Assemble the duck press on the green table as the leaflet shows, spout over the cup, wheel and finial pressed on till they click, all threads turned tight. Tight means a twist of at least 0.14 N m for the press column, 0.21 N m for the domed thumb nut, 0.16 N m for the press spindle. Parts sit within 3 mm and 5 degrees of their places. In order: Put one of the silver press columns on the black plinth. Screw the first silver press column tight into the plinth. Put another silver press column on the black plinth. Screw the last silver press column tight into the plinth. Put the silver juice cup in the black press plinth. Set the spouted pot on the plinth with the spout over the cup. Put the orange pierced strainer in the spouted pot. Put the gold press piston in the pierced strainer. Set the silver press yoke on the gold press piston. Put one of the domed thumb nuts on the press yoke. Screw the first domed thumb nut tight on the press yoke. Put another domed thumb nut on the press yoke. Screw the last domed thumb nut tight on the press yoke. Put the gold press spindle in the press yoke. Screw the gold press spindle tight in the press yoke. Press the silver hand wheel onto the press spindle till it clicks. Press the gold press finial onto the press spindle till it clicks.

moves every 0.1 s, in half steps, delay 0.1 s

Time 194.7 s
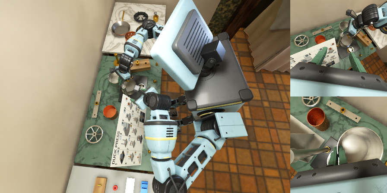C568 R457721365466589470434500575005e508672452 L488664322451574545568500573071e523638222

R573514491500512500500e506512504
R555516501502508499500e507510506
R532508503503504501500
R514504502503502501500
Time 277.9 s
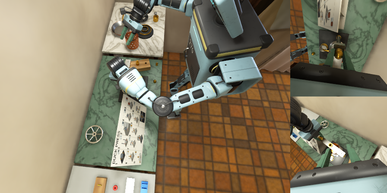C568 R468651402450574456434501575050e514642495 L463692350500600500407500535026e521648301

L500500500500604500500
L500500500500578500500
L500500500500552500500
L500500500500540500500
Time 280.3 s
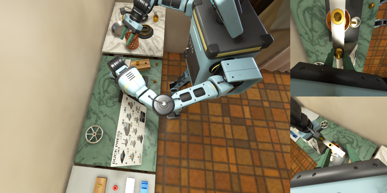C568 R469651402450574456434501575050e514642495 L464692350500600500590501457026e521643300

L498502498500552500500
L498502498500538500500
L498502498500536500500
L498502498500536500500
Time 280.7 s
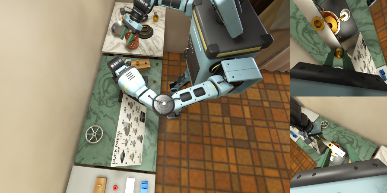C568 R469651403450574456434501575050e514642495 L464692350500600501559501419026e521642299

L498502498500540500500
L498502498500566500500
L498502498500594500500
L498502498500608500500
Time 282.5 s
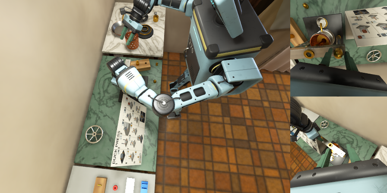C568 R468651402450574456434501575050e514642495 L463692350500600500460500408039e521641299

L502502500500460500500
L500502500500416500500
L500502500500392500500
L500500500500388500500
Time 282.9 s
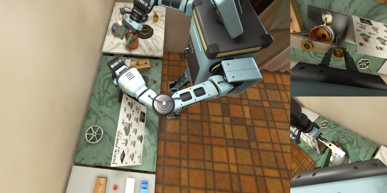C568 R468651402450574456434501575050e514642495 L463692350500600501512501401039e521642299

L500500500500386500500
L500500500500386500500
L500500500500386500500
L500500500500386500500
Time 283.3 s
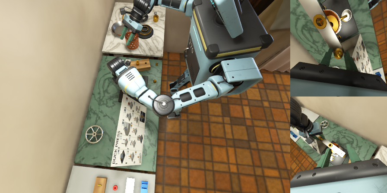C568 R468651402450574456434501575050e514642495 L464692350500600501583500445039e521643299

L500500500498388500500
L500500500498388500500
L500500500500386500500
L500500500500386500500
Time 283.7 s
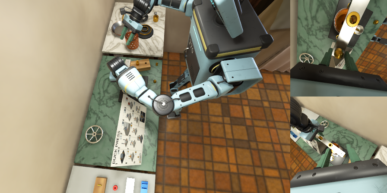C568 R468651402450574456434501575050e514642495 L464692350500600500599500516039e521644300

L500500500500386500500
L500500502500386502500
L500500500500386500500
L500500500500386500500
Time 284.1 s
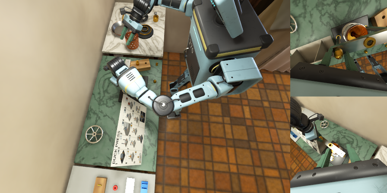C568 R468651402450574456434501575050e514642495 L464692350500600501542499591039e521645300

L500500500498386500500
L500502500498386500500
L500502500500386500500
L500500500500386500500
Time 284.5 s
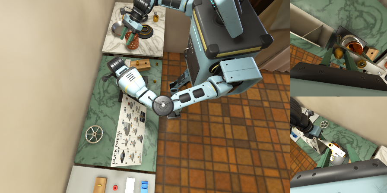C568 R468651402450574456434501575050e514642495 L464692350500600500458500591039e521647300

L500498500500386500500
L500500500500386500500
L500500500500388500500
L500500500500386500500
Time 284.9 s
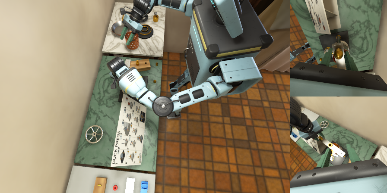C568 R468651402450574456434501575050e514642495 L463692350500600501404500528039e521649301

L500500502500386500500
L500500502500390500497
L500500500498426500500
L500500500500470500497
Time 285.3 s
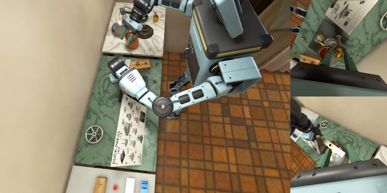C568 R468651402450574456434501575050e514642495 L463692350500600501409500459036e521650301

L500500500500494500500
L500500498500500500497
L500500500
L500500500500500500497
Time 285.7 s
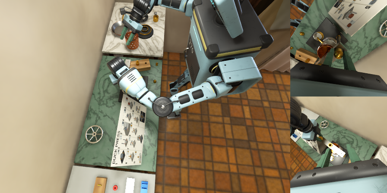C568 R468651402450574456434501575050e514642495 L463692350500600500412500453030e521650301

hold
L500500500500500500497
hold
L500500500500504500500
L500500500500540500500
L500500500500588500500
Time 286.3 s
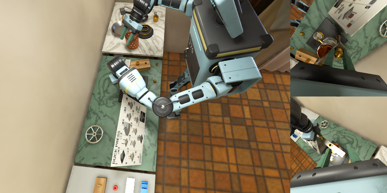C568 R468651402450574456434501575050e514642495 L464692350500600500410500457027e521650301

L500502500500610500500e499474494
L500502500500614500500
L500502500500612500500
L500502500500612500500
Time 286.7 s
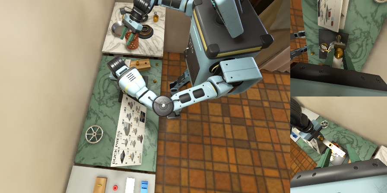C568 R469651402450574456434501575050e514642495 L464692350500600500407500536027e521646300

L500502500500594500500
L500500498500564500497
L498500500500544500500
L498500500500538500500
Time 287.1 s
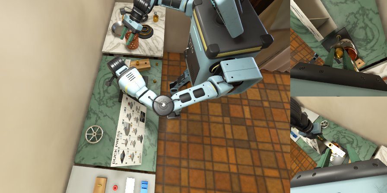C568 R468651402450574456434501575050e514642495 L464692350500600501441499581026e521645300

L500500500500538500500
L500500500500538500500
L498500500500552500500
L498502500500580500500
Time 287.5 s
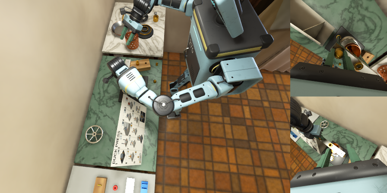C568 R468651402450574456434501575050e514642495 L464692350500600500467500595026e521645300

L500502500500602500500
L500502500500612500500
L498502500500614500500
L500502500500612500500
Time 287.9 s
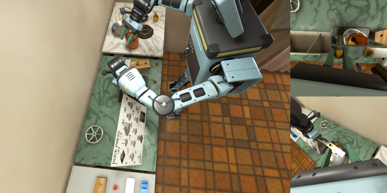C568 R468651402450574456434501575050e514642495 L464692350500600500537500593026e521644300

L500502500500612500500
L500502500500612500500
L500502500500612500500
L500502500500614500500
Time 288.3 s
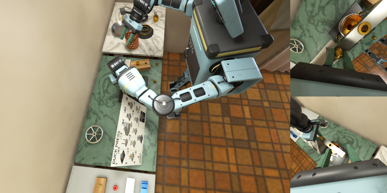C568 R468651402450574456434501575050e514642495 L464692350500600500594500534026e521643300

L500502500500614498500
L500502500500612498500
L500502500500612500500
L500502500500614500500
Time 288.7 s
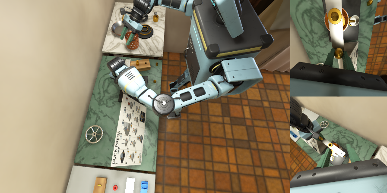C568 R468651402450574456434501575050e514642495 L463692350500600500581500442026e521642299

L500502500500614498500
L500502500500612498500
L500502500500612500500
L500502500500614500500
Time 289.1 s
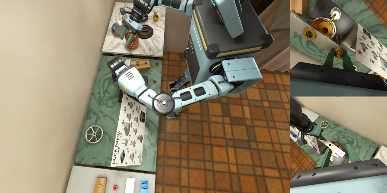C568 R468651402450574456434501575050e514642495 L463692350500600500520500402026e521641300

L500502500500612500500
L500502500500588500500
L500502498500542500500
hold
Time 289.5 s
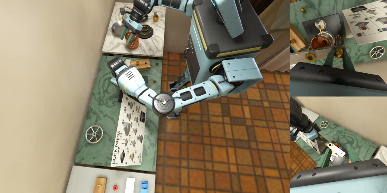C568 R468651402450574456434501575050e514642495 L463692350500600500445500416026e521640300

hold
L500502498500500500513
hold
hold
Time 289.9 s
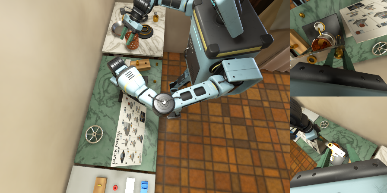C568 R468651403450574456434501575050e514642495 L463692350500600500441500419033e521641299

hold
L500498502500492500500
L500498502500452500500
L500500502500410500500
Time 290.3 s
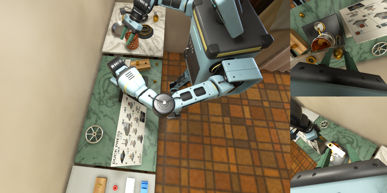C568 R468651402450574456434501575050e514642495 L464692350500600500447500415039e521641299

L500500500500392500500
L500500500500388500500
L500500500500388500500
L500502500500388500500
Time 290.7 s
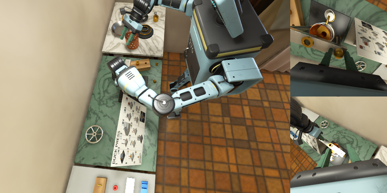C568 R468651402450574456434501575050e514642495 L463692350500600500515500401039e521641300

L500502500500386500500
L500500500500388500500
L500500500500388500500
L500500500500386500500
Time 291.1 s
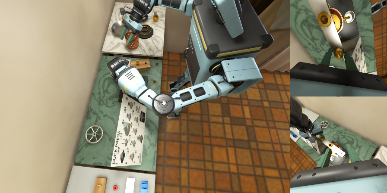C568 R468651402450574456434501575050e514642495 L463692350500600500589500455039e521642300

L500500500500388500500
L500500500500388500500
L500500500500388500500
L500500500500386500500
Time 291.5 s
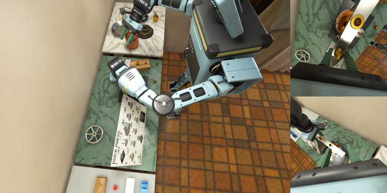C568 R468651402450574456434501575050e514642495 L463692350500600501596500528039e521643300

L500500500498386500500
L500500500498388500500
L500500500500388500500
L500500500500388500500
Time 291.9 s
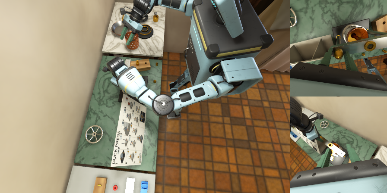C568 R468651402450574456434501575050e514642495 L463692350500600500542500591039e521644300

L500500500500388500500
L500500500500388500500
L500500500498388500500
L500500500498388500500
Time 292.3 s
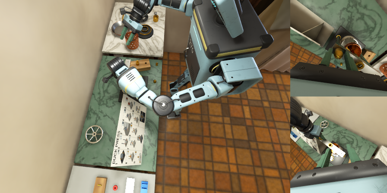C568 R468651402450574456434501575050e514642495 L463692350500600501459499591039e521645300

L500502500500388500500
L500502500500386500500
L500500500500386500500
L500500502500386500500e498500500
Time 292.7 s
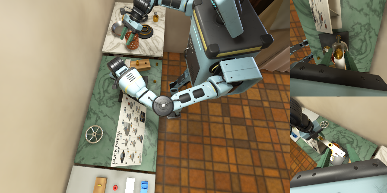C568 R468651402450574456434501575050e514642495 L463692350500600501402500518039e521647301

L500500500500388500497
L500500500500422500500
L500498500500468500500
L500500500500494500497
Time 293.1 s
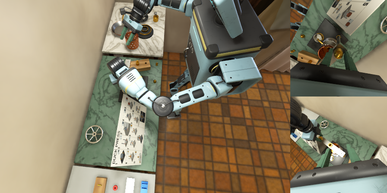C568 R468651402450574456434501575050e514642495 L463692350500600501411500453036e521648300

hold
L500500500500502500497
hold
L500500500500500500497
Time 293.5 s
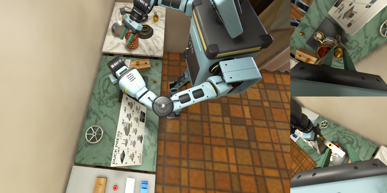C568 R468651402450574456434501575050e514642495 L463692350500600501412500453030e521648300

hold
L500500500500500500497
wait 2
L500500500500504500500
L500500500500540500500
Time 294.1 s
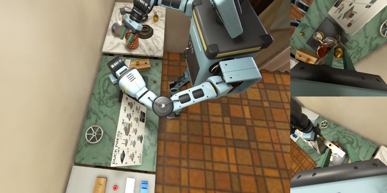C568 R468651402450574456434501575050e514642495 L463692350500600501412500453028e521648300

L500500500500586500500
L500500500500610500500
L500500500500614500500
L500500500500614500500
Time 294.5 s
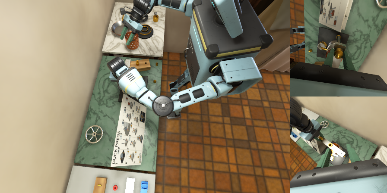C568 R468651402450574456434501575050e514642495 L464692350500600501404500526028e521646300

L498500500500612500500
L498500500500614500500
L498500500500614500500
L498500500500612500500
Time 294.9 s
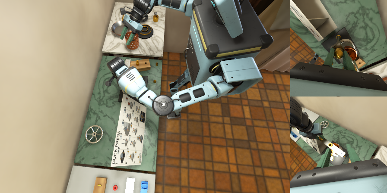C568 R469651402450574456434501575050e514642495 L464692350500600500457500590028e521645300

L498500500500612500500
L498502500500612500500
L498502500500612500500
L498502500502614500500
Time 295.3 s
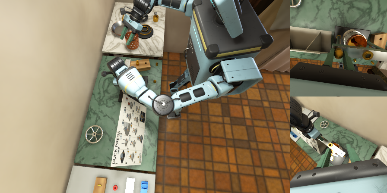C568 R469651402450574456434501575050e514642495 L464692350500600500529500596028e521644300

L498502500502612500500
L500502502500612500500
L500502502500614500500
L500502502502614500500
